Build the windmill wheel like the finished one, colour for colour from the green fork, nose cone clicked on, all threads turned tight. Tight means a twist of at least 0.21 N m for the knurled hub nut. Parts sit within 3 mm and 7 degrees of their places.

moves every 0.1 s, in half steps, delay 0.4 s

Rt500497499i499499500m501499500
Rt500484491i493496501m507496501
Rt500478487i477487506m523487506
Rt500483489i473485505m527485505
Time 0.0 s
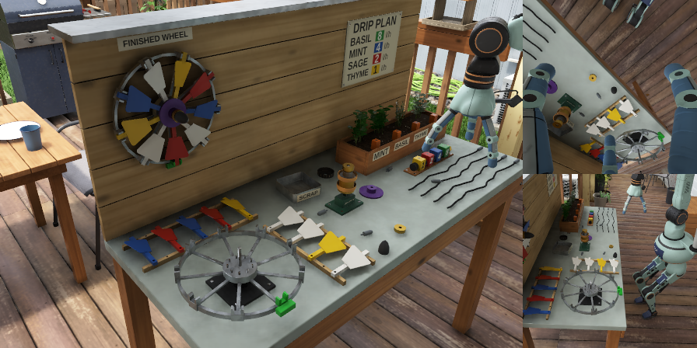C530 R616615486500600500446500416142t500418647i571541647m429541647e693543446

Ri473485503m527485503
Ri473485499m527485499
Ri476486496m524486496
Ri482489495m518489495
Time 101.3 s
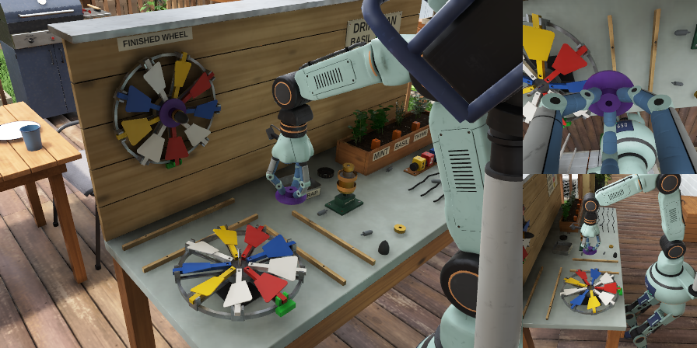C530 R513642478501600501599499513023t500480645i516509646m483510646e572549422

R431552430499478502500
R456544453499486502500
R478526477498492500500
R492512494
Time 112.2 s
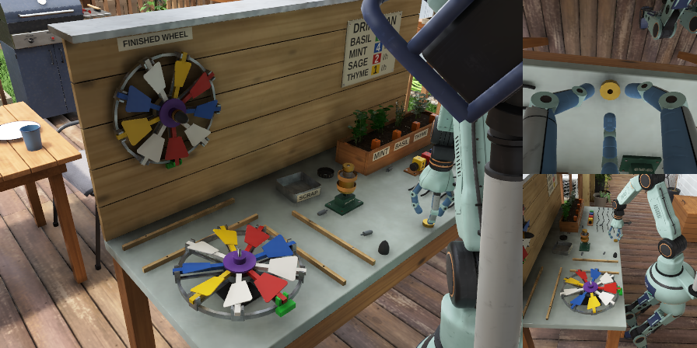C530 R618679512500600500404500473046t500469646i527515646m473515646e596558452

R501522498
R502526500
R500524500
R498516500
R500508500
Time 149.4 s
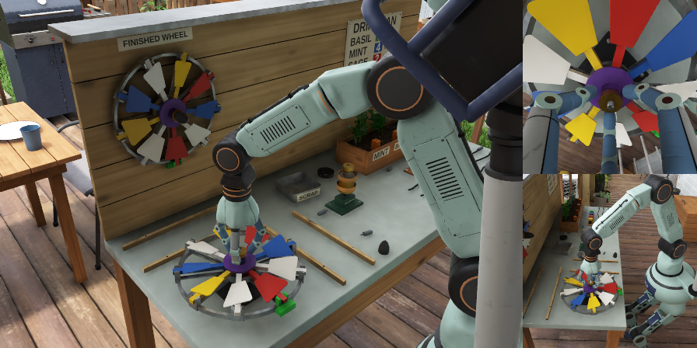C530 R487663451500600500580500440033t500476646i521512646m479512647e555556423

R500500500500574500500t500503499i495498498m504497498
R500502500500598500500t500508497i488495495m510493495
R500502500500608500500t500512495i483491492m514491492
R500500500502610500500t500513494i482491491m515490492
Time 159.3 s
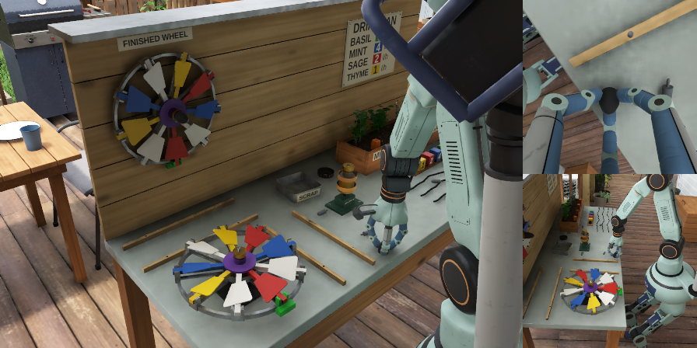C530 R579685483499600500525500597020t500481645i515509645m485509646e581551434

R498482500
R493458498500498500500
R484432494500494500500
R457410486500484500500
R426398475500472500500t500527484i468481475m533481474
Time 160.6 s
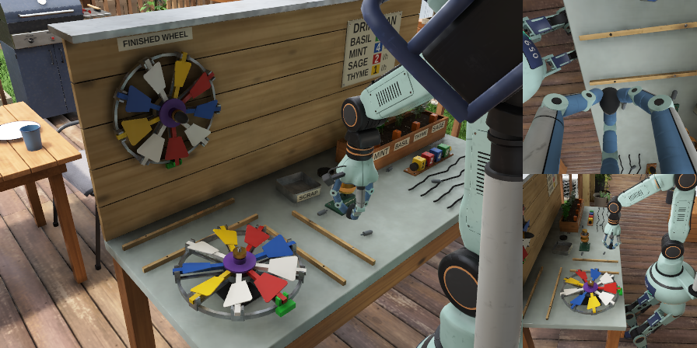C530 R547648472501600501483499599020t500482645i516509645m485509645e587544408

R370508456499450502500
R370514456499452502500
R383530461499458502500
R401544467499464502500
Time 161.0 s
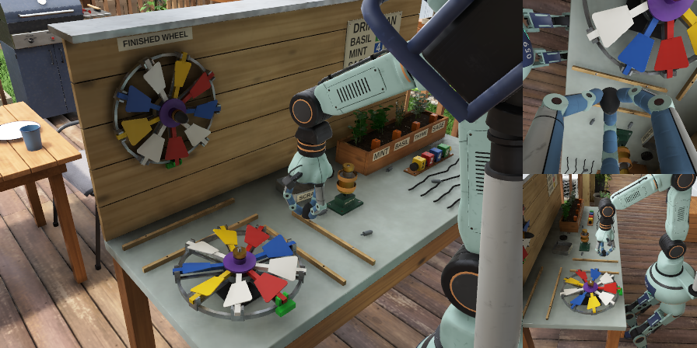C530 R519645463501600501450500587020t500482645i516509645m485509645e579546415

R435542479499476502500
R466530488499486502500
R486514495t500532479i462477464m538478464
Rt500527484i467480473m534481473
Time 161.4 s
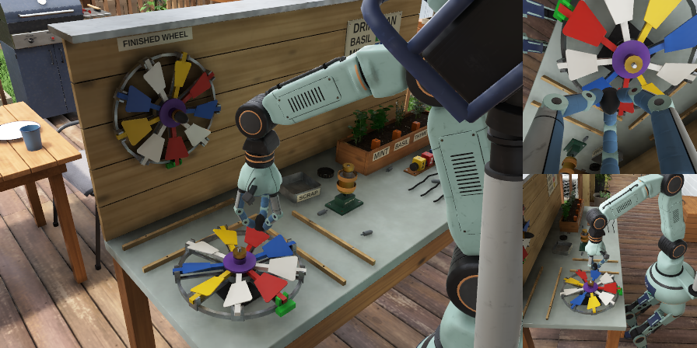C530 R493649454501600500425500566019t500482645i516509645m485509645e563552421

Rt500524486i470481476m531482476
hold
hold
R501502498
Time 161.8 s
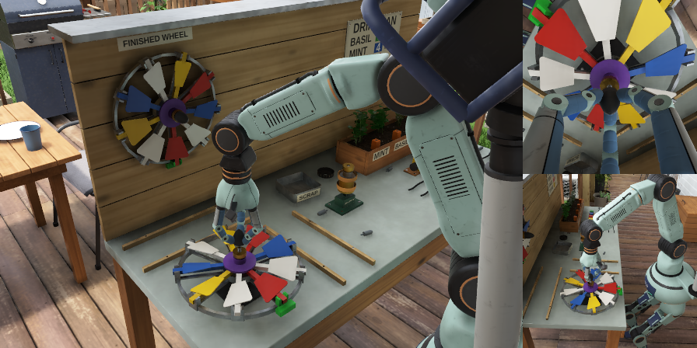C530 R486654452500600500419500558020t500482645i516509645m485509645e559554422

R501504498500500502500
R501508498
R501510498
R501512498500500502500
R502512500
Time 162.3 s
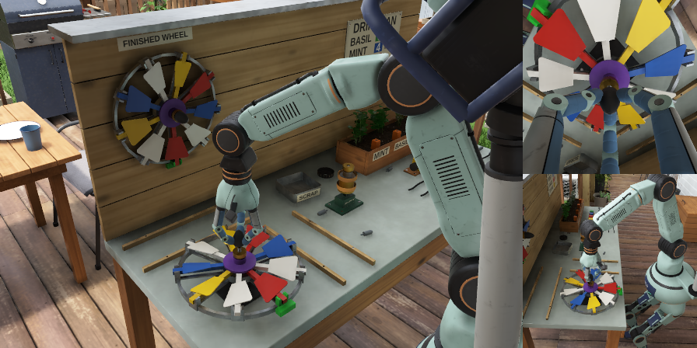C530 R487654452499600500419499558020t500481645i516509645m485509645e559554421

R502510500
R500510500
R498510500
R500506500
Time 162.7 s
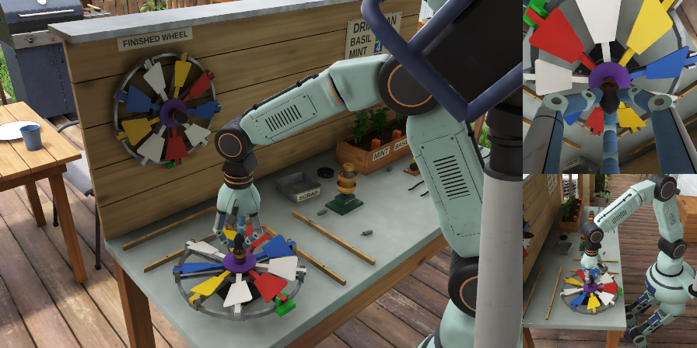C530 R487657451498600500419498558020t500481645i516509645m485509645e559554421

R500502500
hold
hold
hold
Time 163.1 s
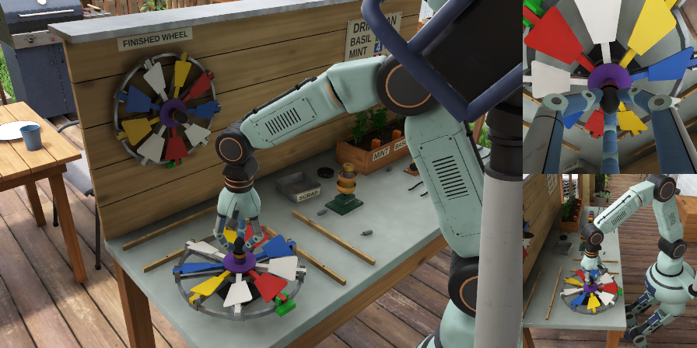C530 R487659452498600500419498558020t500481645i516509645m485509645e558554422

hold
hold
R500500498
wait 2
R502502500
hold
R500506500t500526485i467480473m533481474
R500510500t500529482i464478468m536479469
R500514500t500532479i461477463m539478464
R500518500t500533477i460476460m540477461
R500522500i460476461
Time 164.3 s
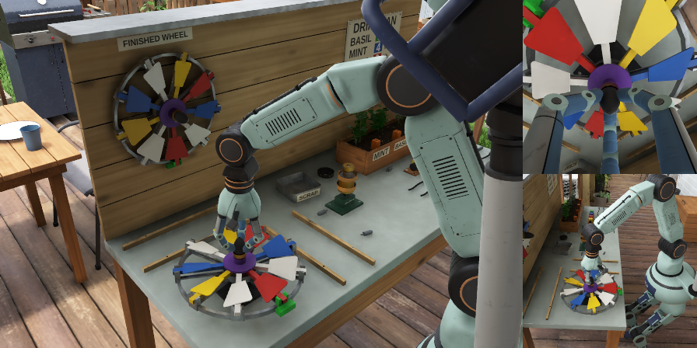C530 R487659451498600500419498558020t500482645i516509645m485509645e558554422

R500524500t500534477i460477462
R500524500
hold
hold
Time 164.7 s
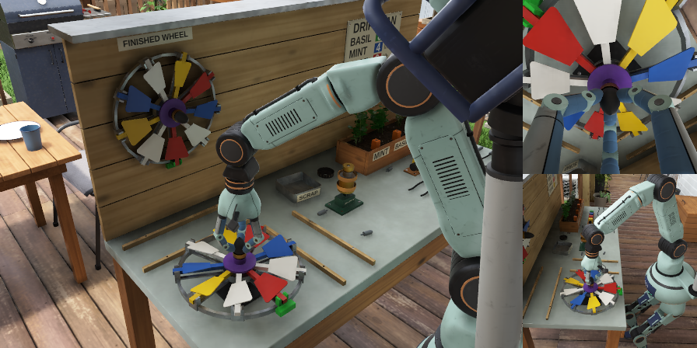C530 R487659451498600501419498558019t500482644i516509645m485509645e558554422

hold
R500520500
R500514498
R500508498
R500502500
R500498500
R500496500
R500494498t500529482i464479469m536479469
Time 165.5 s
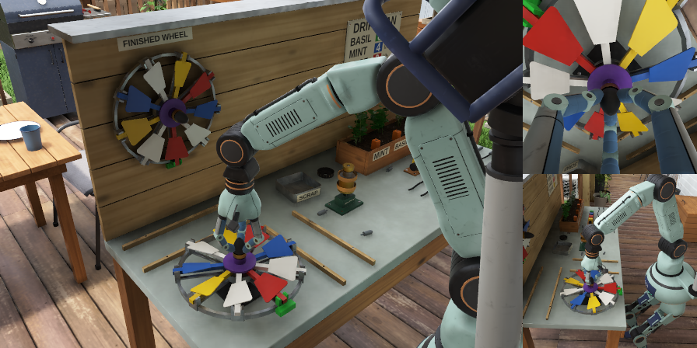C530 R487659451498600501419498558019t500482644i515510645m485509645e558554422

Rt500527484i466480472m534480472
Rt500530480i463478467m538478466
Rt500534476i460476461m540476460
hold
R500500500
hold
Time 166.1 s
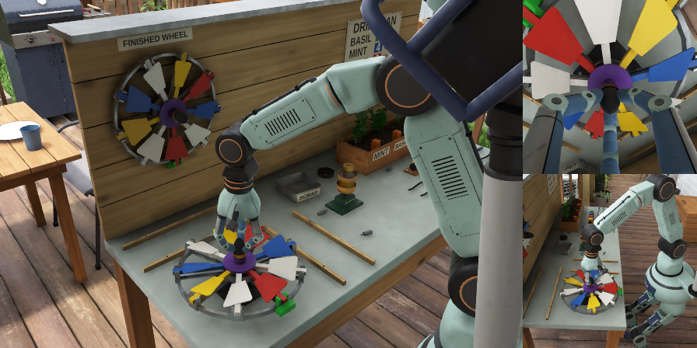C530 R487659451498600500419498558019t500482645i515509645m485509645e558554422

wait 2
Rt500529481i464479469m536479468
Rt500513494i483490490m518490490
Rt500499500i500500501m500500501
Rt500497500i502501500m498501500
Rt500496500i503502500m497502500
Rt500485500i513508499m486508499
Rt500473501i526515499m472516499
Rt500478501i522512500m477513500
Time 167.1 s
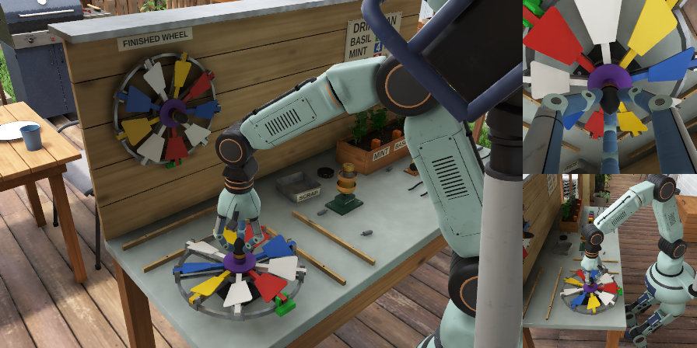C530 R487659451498600500419498558023t500480645i517510646m484510646e558554422

Ri513507500m487507500
hold
hold
Rt500499500
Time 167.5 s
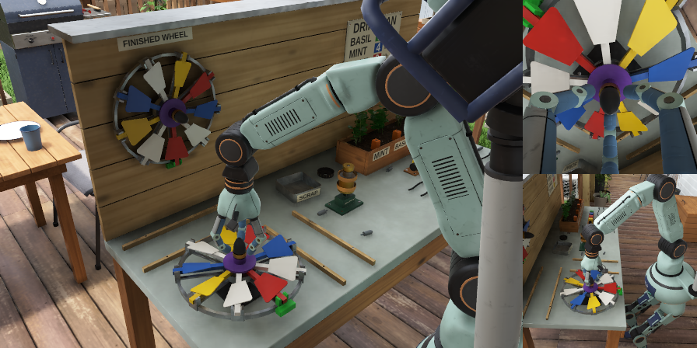C530 R487659451498600500419498558072t500456646i538522646m462522646e558554422

hold
R500496500
R500490500
R500474500
R500458500
R501442498
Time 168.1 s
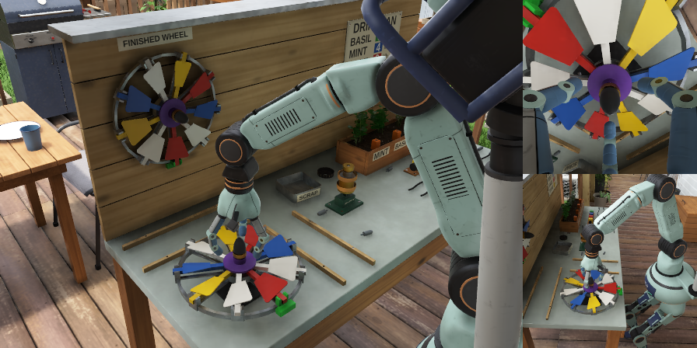C530 R487659451498600500419498558080t500452646i541524646m458524646e558554422

R505428497
R517418492
R530418487
R543430481
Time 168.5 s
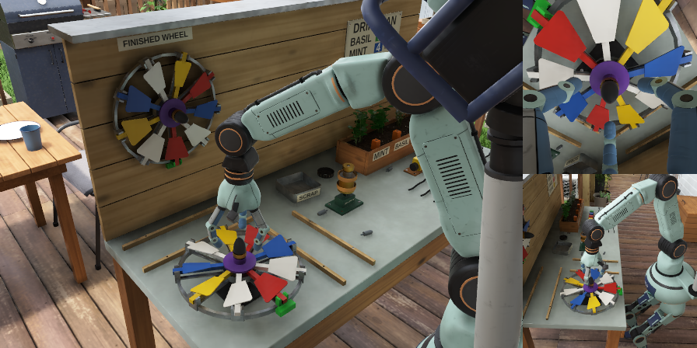C530 R487650451498600500419498558080t500452646i541524646m458524646e562552420

R550446477
R550466477
R543484481
R528494487
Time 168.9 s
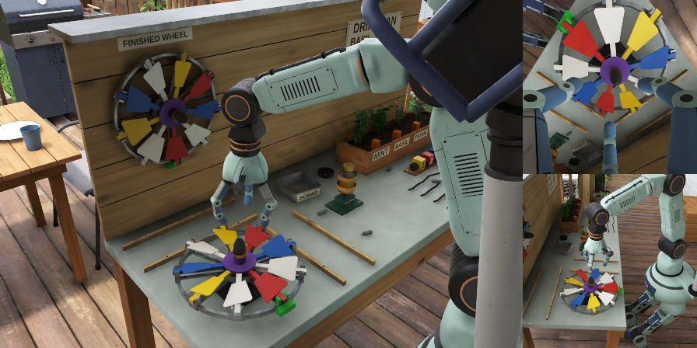C530 R493633448498600500419498558080t500452646i541524646m458524646e572548416

R515498492
R505500497
hold
hold
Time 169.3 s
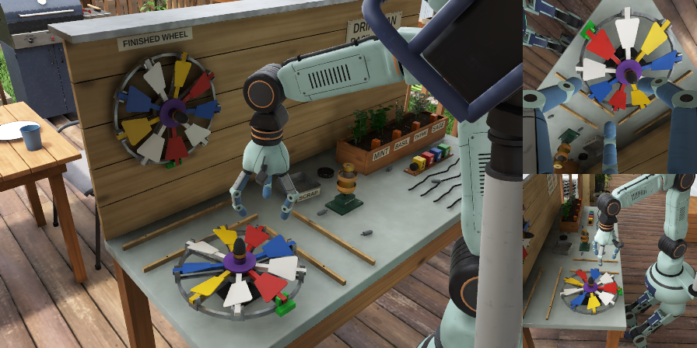C530 R502628444498600500419498558080t500452646i541524646m458524646e582545412

hold
hold
hold
hold
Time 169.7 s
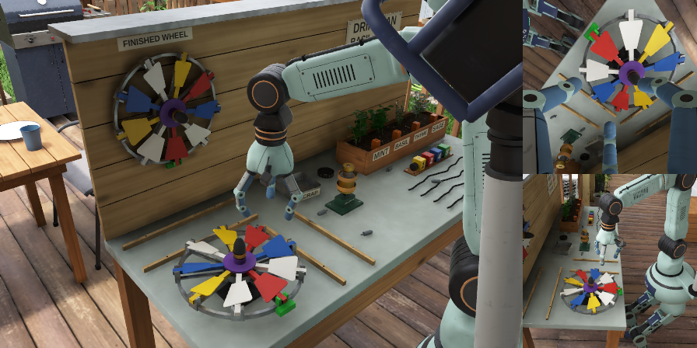C530 R503628444498600500419498558080t500452646i541524646m458524646e582545412

hold
hold
hold
hold
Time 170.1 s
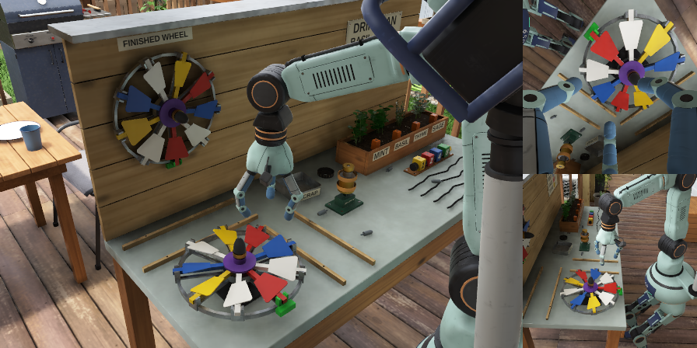C530 R503628444498600500419498558080t500452646i541524646m458524646e582545412

hold
hold
hold
hold
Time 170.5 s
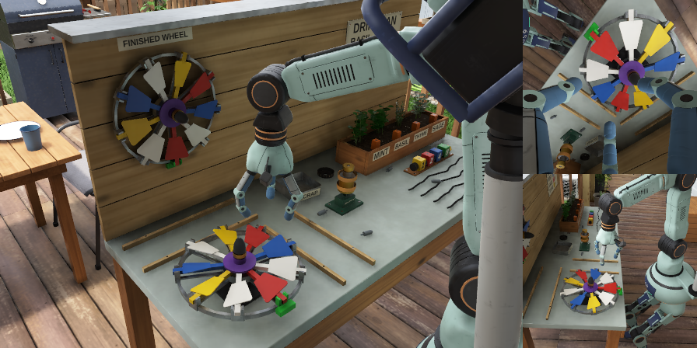C530 R503628444498600500419498558080t500452646i541524646m458524646e582545412

done
